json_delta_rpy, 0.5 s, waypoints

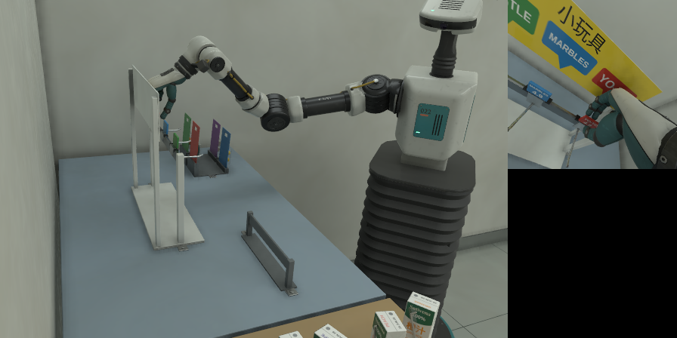R 474 -723 262, 9 -13 -99, 70 -70 16, 19, tips 15 30 124, 24 63 125, 6 64 125, -10 40 62, -22 40 57. Base. Camera 1495 32 606, -85 -37 -37, -42 91 6

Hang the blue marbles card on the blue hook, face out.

{"arm": {"position": {"x": -6.0, "y": 12.3, "z": 43.3}, "rotation": {"roll": -0.1, "pitch": -0.1, "yaw": 1.8}, "thumb": {"thumb_x": 0.0, "thumb_y": 0.2, "thumb_z": 0.4}, "index": {"index_x": -0.1, "index_y": 0.1, "index_z": 0.0}, "middle": {"middle_x": -0.1, "middle_y": -0.2, "middle_z": 0.0}, "ring": {"ring_x": 0.0, "ring_y": -0.1, "ring_z": 3.8}, "little": {"little_x": 0.9, "little_y": -1.1, "little_z": 2.7}}, "base": {"forward": 0.0, "left": -0.1, "turn_left": 0.0}}
